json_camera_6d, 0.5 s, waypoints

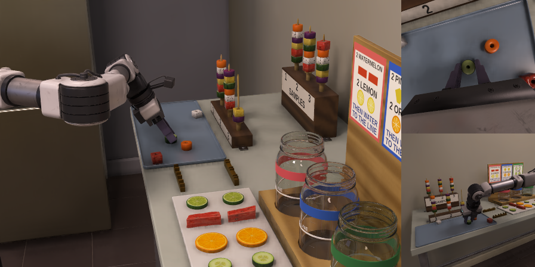R -82 4 1592, 52 75 41, 18 38 -91, 31. Base. Camera 643, -4 -92 -39
{"arm": {"position": [-0.082, 0.004, 1.592], "rotation": [0.833, -0.549, -0.067, 0.175, 0.377, -0.909], "gripper": 0.031}, "base": [0.000, 0.000, 0.000]}

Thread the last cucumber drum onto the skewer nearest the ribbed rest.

{"arm": {"position": [-0.073, -0.043, 1.571], "rotation": [0.832, -0.551, -0.066, 0.175, 0.374, -0.911], "gripper": 0.026}, "base": [0.000, 0.000, 0.000]}
